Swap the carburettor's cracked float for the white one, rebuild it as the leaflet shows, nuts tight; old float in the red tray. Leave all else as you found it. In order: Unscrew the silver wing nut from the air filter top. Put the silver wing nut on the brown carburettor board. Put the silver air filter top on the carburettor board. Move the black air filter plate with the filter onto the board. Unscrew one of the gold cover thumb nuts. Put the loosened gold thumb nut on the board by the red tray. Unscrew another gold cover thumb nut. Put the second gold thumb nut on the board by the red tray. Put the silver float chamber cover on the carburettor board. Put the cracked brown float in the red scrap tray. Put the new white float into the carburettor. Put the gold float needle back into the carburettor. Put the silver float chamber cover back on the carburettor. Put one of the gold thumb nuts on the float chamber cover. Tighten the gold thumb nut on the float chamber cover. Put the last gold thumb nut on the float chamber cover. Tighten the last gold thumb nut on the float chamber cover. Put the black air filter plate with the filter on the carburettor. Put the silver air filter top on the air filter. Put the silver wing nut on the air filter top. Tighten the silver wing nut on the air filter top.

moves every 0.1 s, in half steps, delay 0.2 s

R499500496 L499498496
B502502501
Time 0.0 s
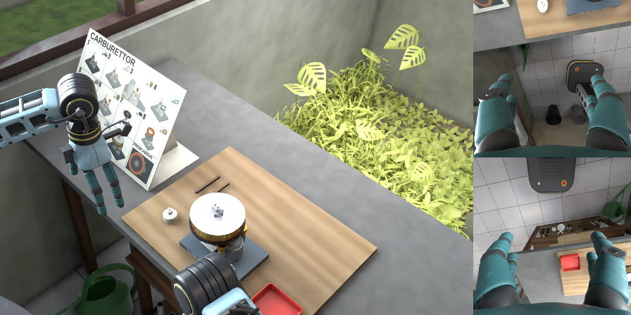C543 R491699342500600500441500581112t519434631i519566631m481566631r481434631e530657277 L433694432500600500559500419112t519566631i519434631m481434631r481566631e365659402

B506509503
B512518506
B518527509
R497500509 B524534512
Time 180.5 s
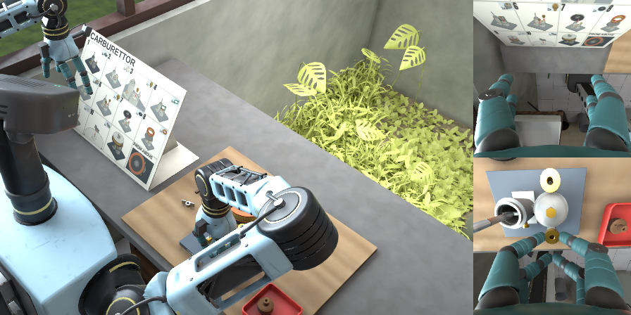C543 R494737426501600500571499429020t518482631i519518631m481508628r481492628e523644365 L399694520500600500572500431112t519566631i519434631m481434631r481566631e337659480

R523500490500356502500t500498500i500502500m500507501r500493501e523528478
R524500496500354500500m500508502r500492502e519528483
R522500500500354500500m500508503r500492503e516530487
R521500505500354500500m500507502r500493502e515528491
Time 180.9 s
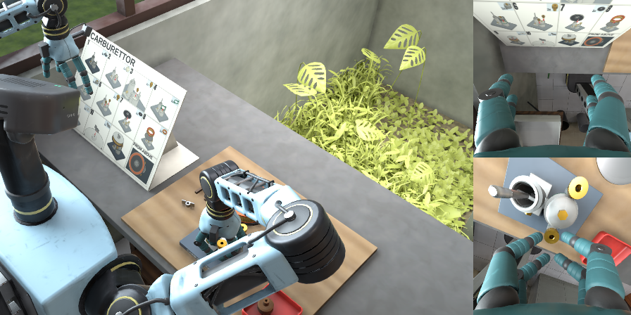C543 R497737424500600500600500492027t518479631i519522631m481513628r481487628e527649361 L399694520500600500572500431112t519566631i519434631m481434631r481566631e337659480

R520498509500352500500t500504500i500495500m500499502r500501502e512526498
R516498513500352500500e509522505
R513500518500360500500t500504501i500496501e508520509
R507500515500396500500t500504500i500501500m500497500r500503500
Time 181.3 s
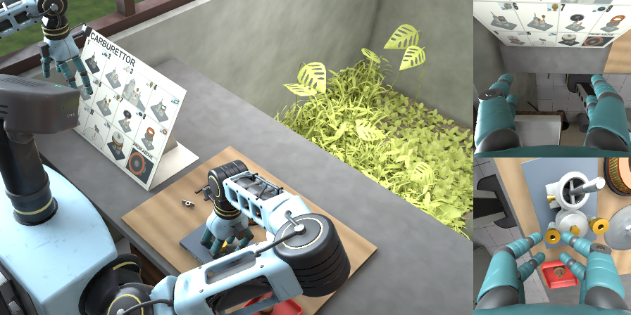C543 R501737426500600500569500572022t518481631i519519631m481519631r481482631e529654360 L399694520500600500572500431112t519566631i519434631m481434631r481566631e337659480

R503500506500446500500t500502499i500494498m500495498r500505498
R499500492502524500500t500507497i500486495m500488495r500512495
R495500483502588500500t500511495i500480492m500483492r500517492e496488490
R488498480500630500500e493480493
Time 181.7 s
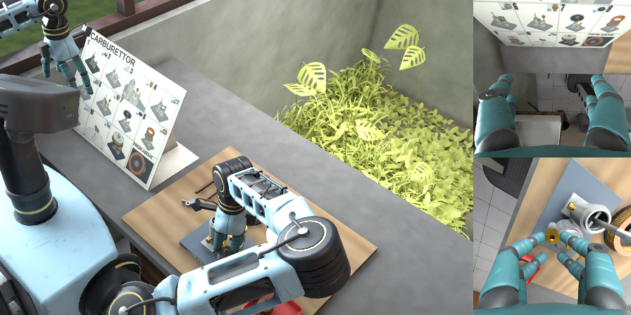C543 R502737428500600500525500597017t518483631i519517631m481512629r481488630e530656361 L399694520500600500572500431112t519566631i519434631m481434631r481566631e337659480

R484498478500644500500t501512496i500480492m500490496r500510496e489476498
R481498483500648500500e488476502
R478498488500648500500e487474508
R477498494500648500500e484474515
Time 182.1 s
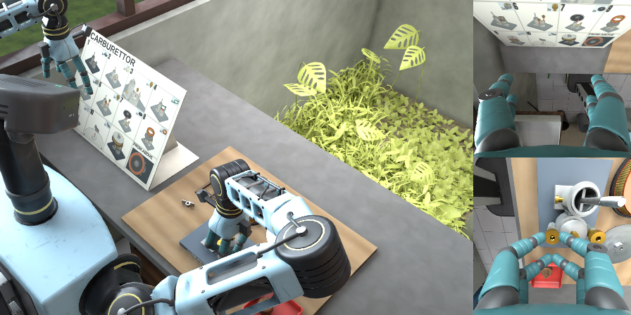C543 R500737425500600500587500548015t519484630i519516631m481506627r481494627e528652360 L399694520500600500572500431112t519566631i519434631m481434631r481566631e337659480

R475498498500646500500e483472519
R476500504502646500500e479472522
R481500507502640500500t500509497i500485494m500493497r500507497e478472524
R487500506502604500500t500503499i500495498m500498499r500502499
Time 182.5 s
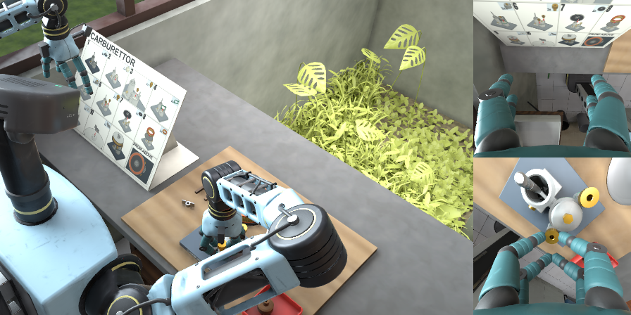C543 R496737425500600500596500473015t519484630i519516631m481506628r481494628e525647363 L399694520500600500572500431112t519566631i519434631m481434631r481566631e337659480

R492498503500562500500t500499500i500501500m500501500r500499500
R498498498500526500500t500497500i500503500m500503500r500497500
Rt500495500i500505500m500505500r500495500
Rt500494500i500505500m500510502r500489502
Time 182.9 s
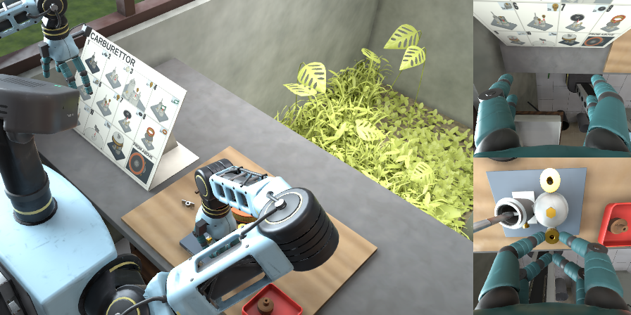C543 R494737426500600500565500424020t519482631i519518631m481508628r481492628e523644366 L399694520500600500572500431112t519566631i519434631m481434631r481566631e337659480

R500500498i500503500m500511502r500489502
Rt500499500m500509502r500491502
R500500498500492500500m500506501r500494501
R507500493500450500500m500504501r500496501
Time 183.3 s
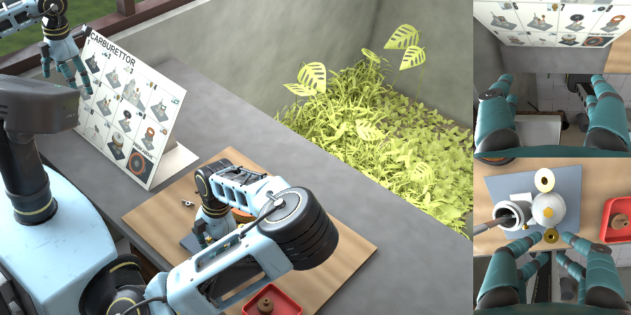C543 R494737426500600500564500423029t519477631i519522631m481518630r481482630e523644366 L399694520500600500572500431112t519566631i519434631m481434631r481566631e337659480

R512500488500404500500e517520481
R520500486500368500500e522528476
R523498490500356500500e520528476
R523498494500354500500e519530481
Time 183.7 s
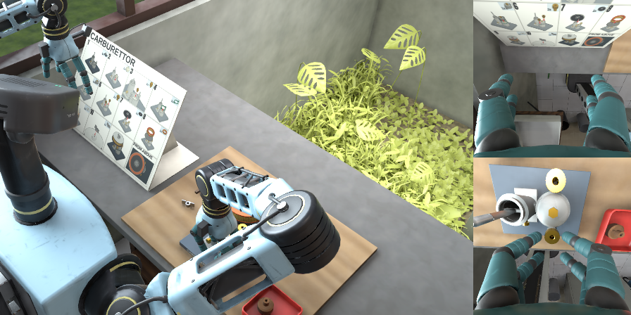C543 R496737425500600500592500460028t519477631i519522631m481521631r481478631e525647363 L399694520500600500572500431112t519566631i519434631m481434631r481566631e337659480

R522500500498354500500e518528487
R521500507500352500500e515526493
R520500511500352500500t500504500i500494499m500496500r500504500e512524500
R516500513500352500500i500495500e509522505
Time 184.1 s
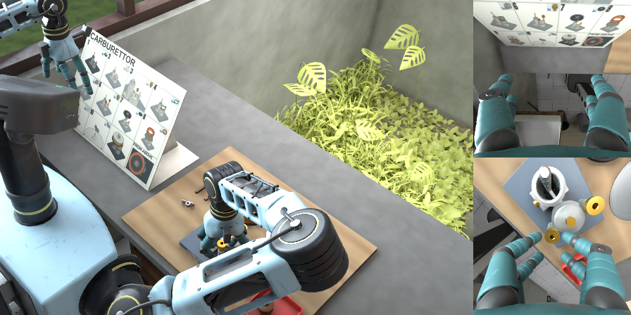C543 R500737425500600500589500546028t519477631i519522631m481522631r481478631e529652360 L399694520500600500572500431112t519566631i519434631m481434631r481566631e337659480

R513500516500360500500t500504500i500496500r500504500e508522509
R506500513500396500500t500504500i500501500m500496500r500504500
R503498506500448500500t499500500i500498500m500499500r500501500
R499498494500524500500t500504499i500491497m500493498r500507498
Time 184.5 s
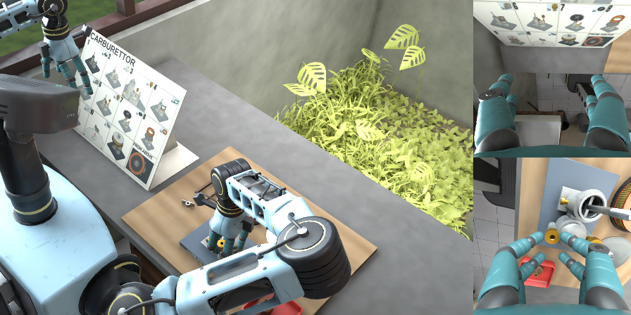C543 R502737428500600500527500596020t519482631i519518631m481517631r481483631e530655361 L399694520500600500572500431112t519566631i519434631m481434631r481566631e337659480

R493498483500588500500t500509497i500484494m500487495r500514495e495488495
R488500478500630500500t500512495i500481492m500483493r500517493e493480493
R484500478502644500500m500488494e489476496
R481498483500648500500t500512496i500479492m500491496r500509496e488476502
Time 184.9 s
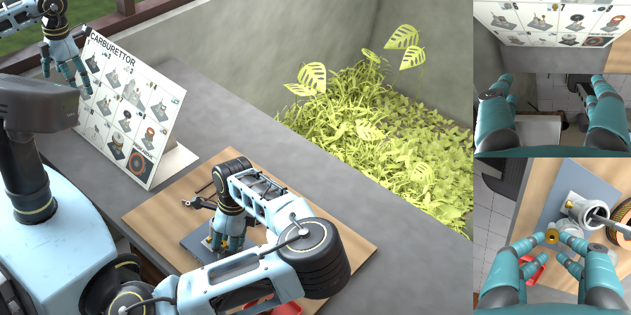C543 R501737426500600500558500581016t519484630i519516631m481507627r481494627e530654361 L399694520500600500572500431112t519566631i519434631m481434631r481566631e337659480

R478498488500648500500e487476508
R477498494500648500500e484474515
R475500498500646500500e483472519
R476500502502646500500e480472524
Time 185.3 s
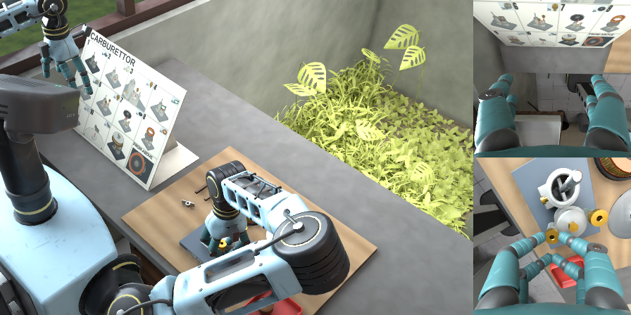C543 R498737425500600500600500506015t518484630i519516631m481506627r481494627e527650361 L399694520500600500572500431112t519566631i519434631m481434631r481566631e337659480

R479500506502640500500t500509497i500484494m500494497r500506497e478472524
R487500506500604500500t500503499i500494498m500498499r500502499
R494498503500554500500t500499500i500501500m500501500r500499500
R503500493500476500500t500497500i500503500m500503500r500497500
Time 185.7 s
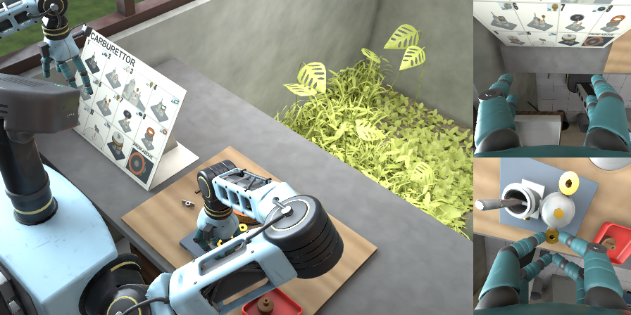C543 R494737426501600500573500431016t518484631i519516631m481506627r481494627e524645365 L399694520500600500572500431112t519566631i519434631m481434631r481566631e337659480

R512500488500412500500t500495500i500505500m500505500r500495500
R518500487500370500500t500494500i500505500m500510502r500490502e522528476
R523498490500356500500t500497500i500503500m500511503r500489503e521528478
R524500496500354500500m500509503r500490503e517526483
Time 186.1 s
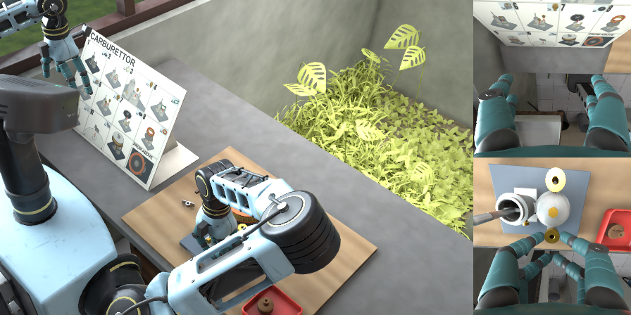C543 R495737425500600500587500450024t518480631i519520631m481510627r481490627e526648363 L399694520500600500572500431112t519566631i519434631m481434631r481566631e337659480

R524500500500354500500m500506502e516528487
R521500507500352500500r500496501e513526494
R520498509498352500500t500504500i500494500m500497501r500503501e512526498
R516498513500352500500e509524505
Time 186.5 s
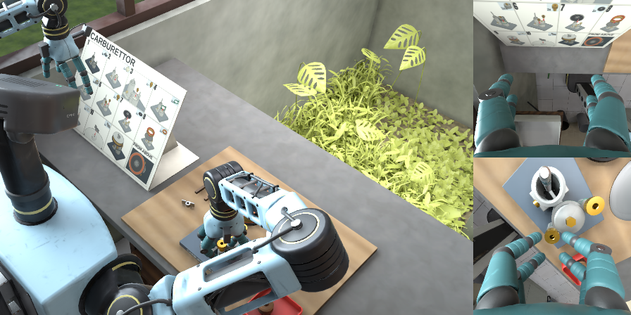C543 R500737425500600500589500545028t518478631i519522631m481520631r481480631e529652360 L399694520500600500572500431112t519566631i519434631m481434631r481566631e337659480

R513500518500360500500t500504500i500495500m500496500r500505500e508522509
R507500515500396500500t500504500i500501500m500496500r500504500e504514511
R501500506500448500500t500501500i500497499m500499500r500502500
R497500492500524500500t500504498i500490496m500492497r500508497
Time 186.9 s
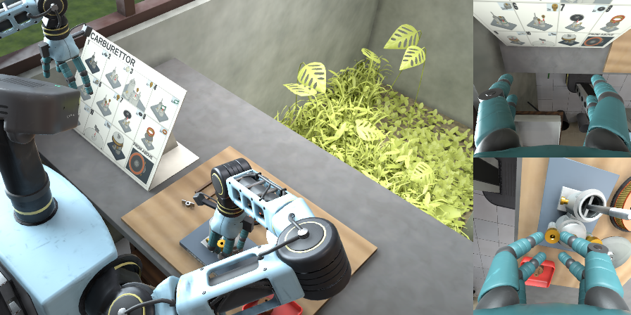C543 R502737428500600500527500596019t518482631i519518632m481516631r481484631e530656361 L399694520500600500572500431112t519566631i519434631m481434631r481566631e337659480

R495500483500588500500t500509496i500482493m500486494r500514494
R490500477500630500500t500511495i500479491m500482492r500517492e493482493
R484498478502644500500t500510496i500480492m500488494e489474496
R481498483500646500500t500511496i500480492m500491496e488472502
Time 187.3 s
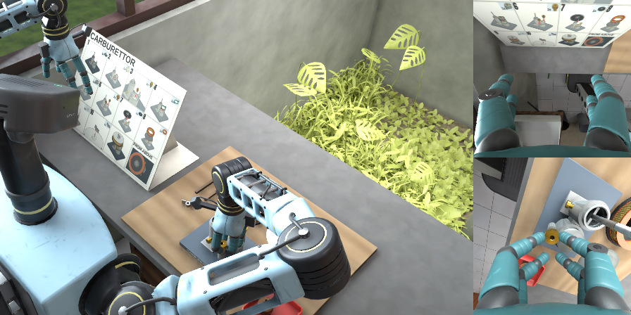C543 R502737427500600500549500587016t518484630i519516631m481507628r481493628e530655360 L399694520500600500572500431112t519566631i519434631m481434631r481566631e337659480

R478498488500646500500e487474508
R476498492500648500500e484474513
R475498496500648500500e483472517
R476498502500648500500e479472522
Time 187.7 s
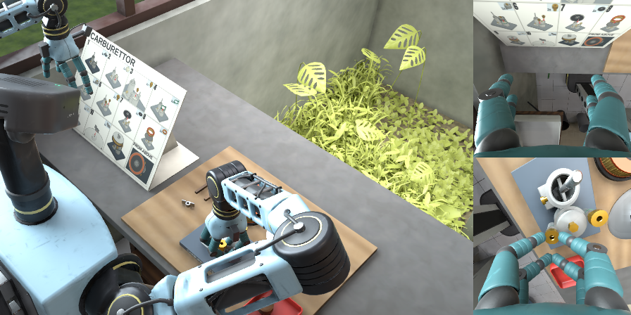C543 R498737425500600500598500517016t518484630i519516631m481506627r481494627e527650361 L399694520500600500572500431112t519566631i519434631m481434631r481566631e337659480

R479498506502640500500t500508497i500484494m500493497r500507497e478472526
R485500507502604500500t500503499i500495498m500498499r500502499
R492498501500552500500t500499500i500501500m500501500r500499500
R503498493500476500500t500497500i500503500m500503500r500497500
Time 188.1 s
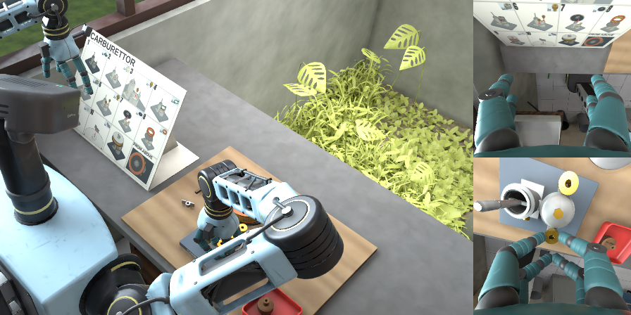C543 R495737426500600500577500436016t518484630i519516631m481506627r481494627e524645365 L399694520500600500572500431112t519566631i519434631m481434631r481566631e337659480

R512498488500412500500t500496500i500504500m500504500r500496500
R520500486500370500500e520528476
R523500490500356500500t500499500m500507501r500493501e519528479
R524500496500354500500t500500501i500502500m500509503r500491503e517526483
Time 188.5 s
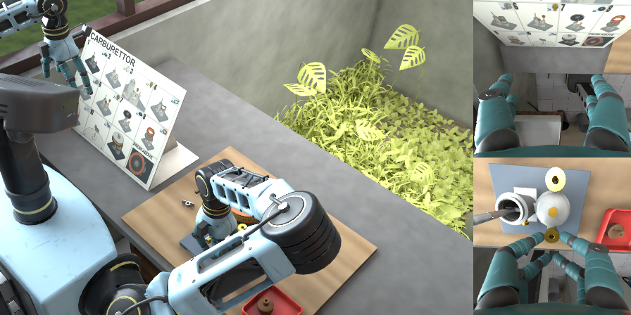C543 R495737425500600500587500450023t518480630i519520631m481509628r481491628e526648363 L399694520500600500572500431112t519566631i519434631m481434631r481566631e337659480

R523498502500354500500t500499501m500509503r500491503e516528487
R521500507500352500500m500507502r500493502e513526494
R520500509500352500500t500504500i500494499m500498501r500502501e512526498
R516500513500352500500i500494500m500497501e509522505
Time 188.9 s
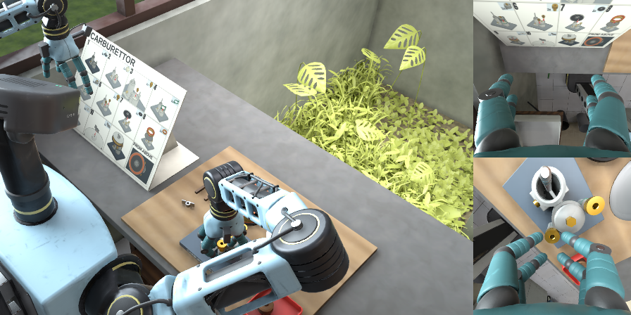C543 R499737425500600500594500535026t518479631i519522631m481518630r481482630e529652360 L399694520500600500572500431112t519566631i519434631m481434631r481566631e337659480

R513500518500360500500t500505500i500496500e506520511
R506500513500396500500t501500500i500499500m500499500r500501500
R503500506500440500500t500504498i500492497m500493497r500506497
R500500502500474500500t500509496i500485494m500486494r500513494
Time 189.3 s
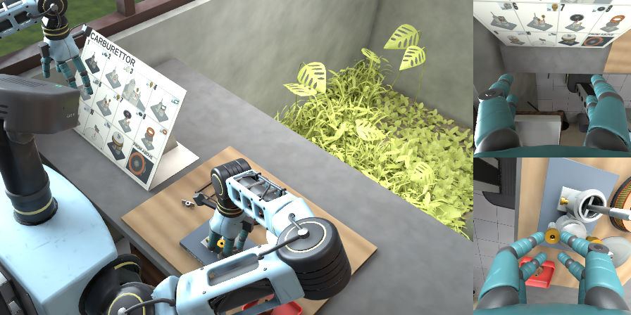C543 R502737428500600500534500594019t518483631i519518631m481516631r481484631e530656361 L399694520500600500572500431112t519566631i519434631m481434631r481566631e337659480

Rt500511495i500481491m500483492r500517492
R500498498t500510496i500482492m500488494r500512494
Rt500511496i500481492m500492496r500508496
Rr500508497
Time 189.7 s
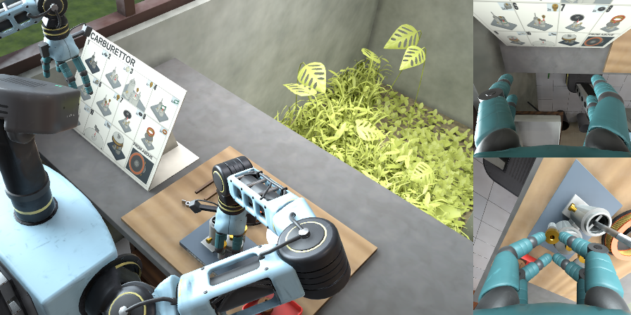C543 R502737428500600500516500599016t519484630i519516630m481506627r481494626e530656362 L399694520500600500572500431112t519566631i519434631m481434631r481566631e337659480

R499498496500508500500
R498498488500550500500
R493498481500598500500e497486492
R488498478502632500500e494480489
R484498478502644500500e491476493
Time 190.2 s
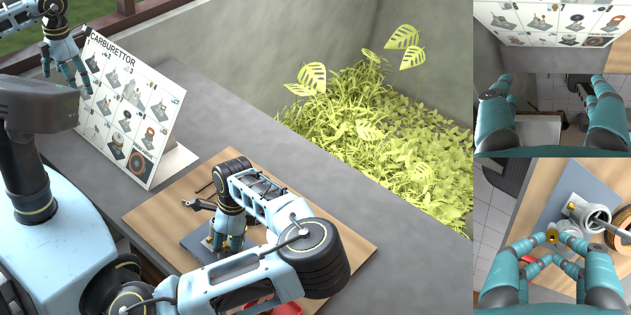C543 R502737427500600500540500592016t519484630i519516630m481506627r481494627e530655361 L399694520500600500572500431112t519566631i519434631m481434631r481566631e337659480

R481498483500646500500e490478502
R478498488500646500500e487476508
R477498494500646500500e486474515
R475498498502648500500e483474517
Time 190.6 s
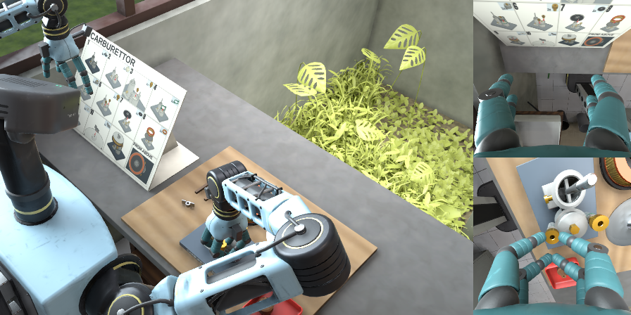C543 R498737425501600500598499517016t519484630i519516630m481506627r481494627e528651361 L399694520500600500572500431112t519566631i519434631m481434631r481566631e337659480

R478498502502648500500e479472522
R481498507502640500500t500508497i500486494m500494497r500506497e478472524
R487498506500604502500t500503499i500495498m500498499r500502499
R492498503500554502500t500499500i500501500m500501500r500499500
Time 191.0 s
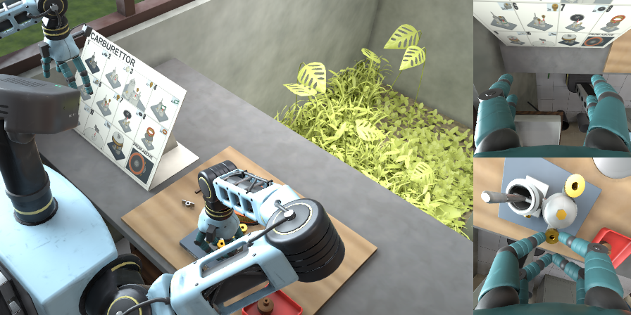C543 R495737425501600500583499444016t519484630i519516630m481506627r481494627e525646364 L399694520500600500572500431112t519566631i519434631m481434631r481566631e337659480

R503498493500476500500t500497500i500503500m500503500r500497500
R512498488500412500500t500496500i500504500m500504500r500496500
R518498487500370500500m500503500e520526476
R523500490500356500500t500499500i500501500m500505501r500495501e519526479
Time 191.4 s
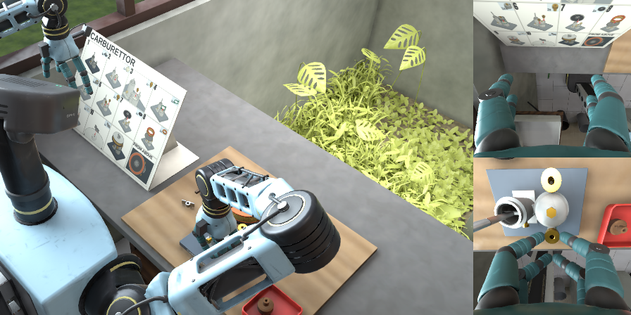C543 R495737425500600500581500442022t519481630i519519631m481509627r481492627e525647364 L399694520500600500572500431112t519566631i519434631m481434631r481566631e337659480

R524500496500354500500i500501500m500508502r500492502e517526483
R522500500500354500500t500499501m500509503r500491503e516526487
R523500504500352500500m500508503r500492503e513526494
R520500509500352500500t500503501i500496500m500500502r500500502e512526498
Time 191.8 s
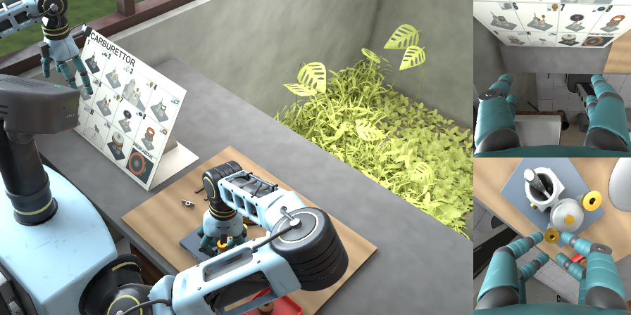C543 R499737425500600500594500535026t519479631i519521631m481517629r481483629e528651361 L399694520500600500572500431112t519566631i519434631m481434631r481566631e337659480

R517498515500352500500t500504500e509522505
R513500518500360500500t500505500i500497501e506520511
R506500513500396500500t500501500i500499500m500499500r500501500
R503500506500448500500t500505498i500492497m500493497r500507497
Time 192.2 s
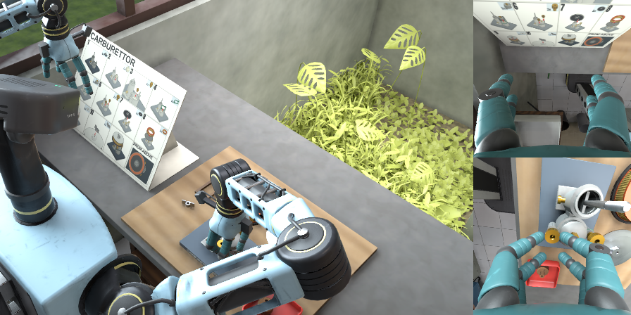C543 R502737427500600500542500591020t519482631i519518631m481517631r481484631e530655361 L399694520500600500572500431112t519566631i519434631m481434631r481566631e337659480

R499500492500524500500t500509496i500485494m500486494r500514494
R495500483500588500500t500512495i500482492m500483492r500517492
R488498478502630500500t500510496i500483493m500488495r500512495e494484491
R484498480502644500500t500511496i500481493m500492497r500508497e489474496
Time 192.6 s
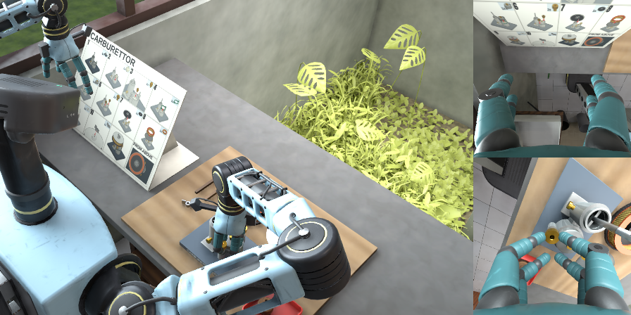C543 R502737427500600500549500587016t519484630i519516630m481506627r481494626e530656361 L399694520500600500572500431112t519566631i519434631m481434631r481566631e337659480

R481498483500646500500e487472504
R478498488500648500500e487474508
R476498492500648500500e486474513
R475500498502648500500e483474519
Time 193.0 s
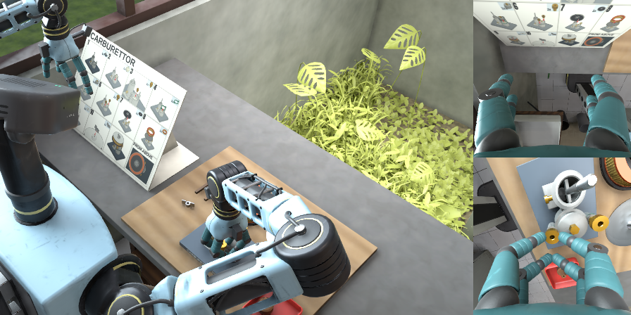C543 R498737425500600500599500517016t519484630i519516631m481506627r481494627e528651361 L399694520500600500572500431112t519566631i519434631m481434631r481566631e337659480

R476498502502648500500e479472522
R479498508500640500500t500509497i500486494m500494497r500506497e478474528
R487498506500604502500t500503499i500495498m500498499r500502499e483480519
R494498503500552502500t500499500i500501500m500501500r500499500e491490510
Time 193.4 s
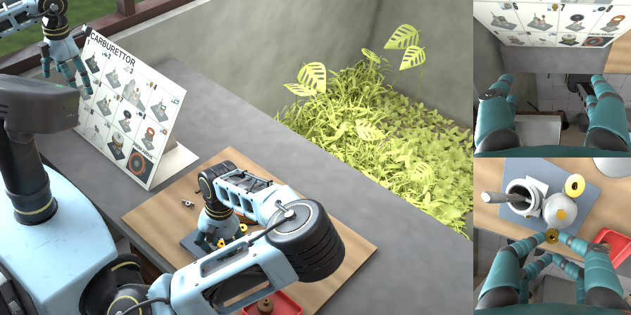C543 R495737425501600500582499443016t519484630i519516631m481506627r481494627e525647364 L399694520500600500572500431112t519566631i519434631m481434631r481566631e337659480

R503498493502476500500t500497500i500503500m500503500r500497500
R512500488500412500500t500496500i500504500m500504500r500496500
R518500487500370500500e523528478
R523500490500356500500m500506501r500493501e521528478
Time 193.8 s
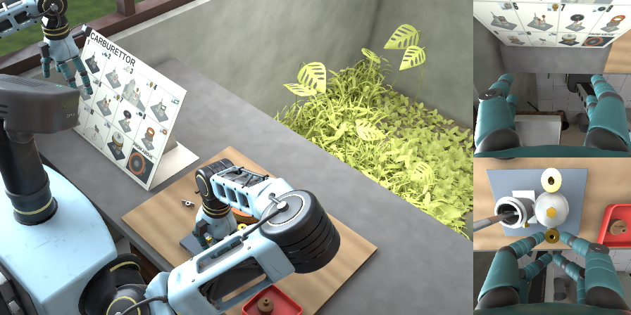C543 R495737425500600500587500450023t519480630i519520631m481510627r481491627e525647364 L399694520500600500572500431112t519566631i519434631m481434631r481566631e337659480

R524500496500354500500m500508502r500491502e517526481
R522500500500354500500i500501500m500509503r500491503e516528487
R523498506500352500500t500499500r500493502e513526494
R520498509500352500500t500503501i500495500m500499502r500501502e512524498
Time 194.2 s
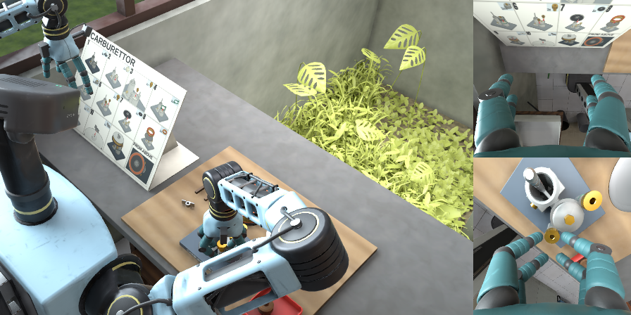C543 R499737425500600500594500535026t519479630i519521631m481518630r481482630e528651361 L399694520500600500572500431112t519566631i519434631m481434631r481566631e337659480

R518500513500352500500i500495500m500498501r500502501e509522503
R513500516500360500500t500504501i500496501m500496501r500503501e506522509
R506500513500396500500t500501500i500499500m500499500r500500501e504514510
R501500506500448500500t500504498i500493498m500494498r500505498
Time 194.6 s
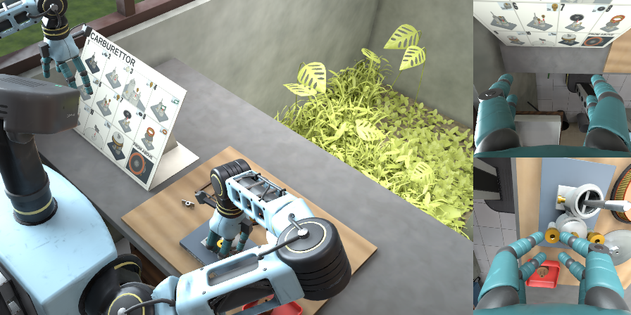C543 R502737427500600500534500594019t519482631i519518631m481516631r481483631e530655361 L399694520500600500572500431112t519566631i519434631m481434631r481566631e337659480

R497500494500524500500t500508497i500486495m500488495r500513495
R493500483500588500500t500512495i500481492m500483492r500518492
R488500478500630500500e494482491
R484500478502644500500t500513496i500480492m500490496r500510496e491476493
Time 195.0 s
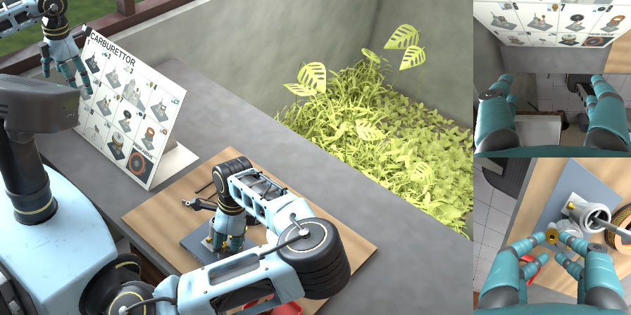C543 R502737427500600500549500587016t519484630i519516631m481506627r481494627e530656361 L399694520500600500572500431112t519566631i519434631m481434631r481566631e337659480

R481498483500646500500t500512496e488474502
R478498488500646500500e487476508
R477500494500648500500e486476515
R475500498500648500500e483474519
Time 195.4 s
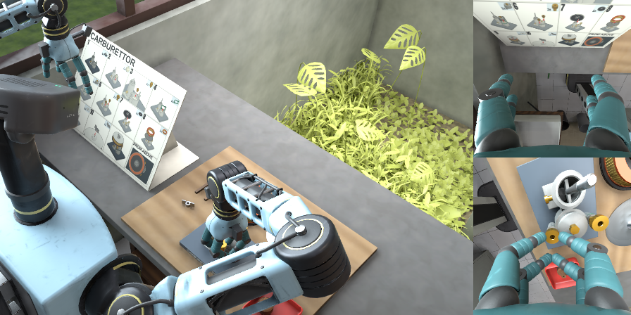C543 R498737425500600500598500517015t518484630i519516631m481506628r481494628e528652360 L399694520500600500572500431112t519566631i519434631m481434631r481566631e337659480

R478500502500648500500e480472524
R481498507500640500500t500509497i500485494m500493497r500507497e480472526
R487498506500604500500t500503499i500495498m500498499r500502499
R492500503502562500500t500499500i500501500m500501500r500499500
